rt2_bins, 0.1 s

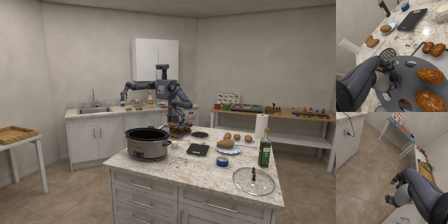R 521 -291 288, 0 -1 -100, 97 26 0, 22, tips 15 21 124, 15 73 126, 7 43 74, -10 40 66, -21 39 59. L 409 617 129, 1 0 -100, 8 -100 1, 23, tips 14 -26 125, 24 -63 126, 6 -65 127, -10 -40 66, -21 -39 59. Base. Camera 1972 1981 715, -69 -69 -22, -71 71 0

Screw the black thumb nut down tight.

0 128 128 128 128 128 128 197 128 128 128 128 128 128 128 128 128 128 128 128 128 128 128 128 128 128 128 128 128 230 128 123 127 127 130 128 128 130 127 128 128 126 128 127 126 128 128 128
